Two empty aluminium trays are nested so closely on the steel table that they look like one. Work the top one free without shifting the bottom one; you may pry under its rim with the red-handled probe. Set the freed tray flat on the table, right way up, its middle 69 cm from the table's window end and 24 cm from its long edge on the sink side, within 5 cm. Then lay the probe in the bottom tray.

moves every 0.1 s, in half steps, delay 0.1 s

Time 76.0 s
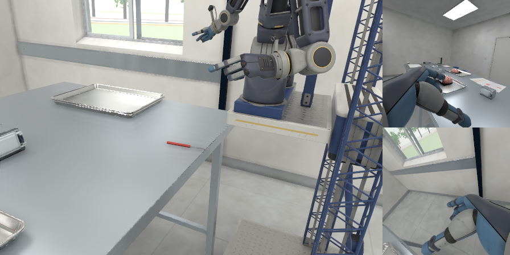C522 R510534636409541509524535590060t513490603i513589604m505536565r492533557e581446568 L521536418420545539555532577060t513511603i513411604m505464563r491466556e559452448

R482506498503502505500t500515501i500485501 L469504501504504493500t500488501i500515501
R471508499503502505500t500514501i500485501 L446508502507504487500t500486501i500515501
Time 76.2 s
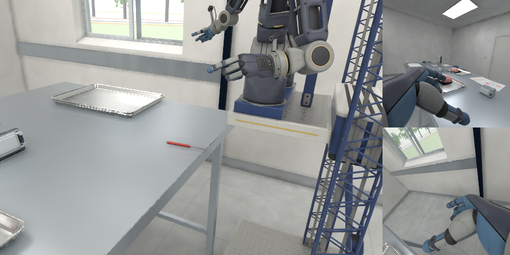C522 R508534635409540509524535591050t513496604i513582605m505536563r492534555e581446568 L519536418421546540557530577050t513504604i513418605m505464563r491466556e559452449

R464510498504502507500t500512500i500487500 L431510504508506483500t500488500i500513500
R456514494506504510500t500513500i500487500 L420512510507508481500t500487500i500513500
